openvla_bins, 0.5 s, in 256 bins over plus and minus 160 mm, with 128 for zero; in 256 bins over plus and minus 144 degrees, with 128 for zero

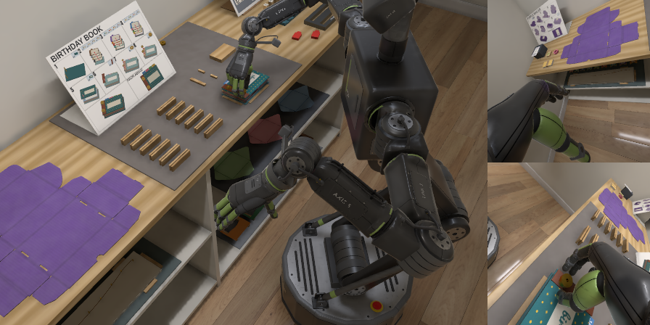R -2 -259 1803, 1 68 73, -43 66 -61, 33, tips 15 23 124, 24 71 125, 6 71 126, -10 41 64, -22 40 57. L 8 116 1115, 2 68 73, 100 -4 1, 96, tips 15 12 123, 21 -106 124, 4 -106 125, -13 -107 122, -28 -104 102. Base. Camera 1990, -2 -69 -73

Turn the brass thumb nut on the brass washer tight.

127 129 128 127 91 88 87 128 128 128 128 128 128 128 128 128 128 127 129 129 128 129 127 128 128 128 128 128 255 128 128 128 128 128 128 128 128 128 128 128 128 128 128 128 128 128 128
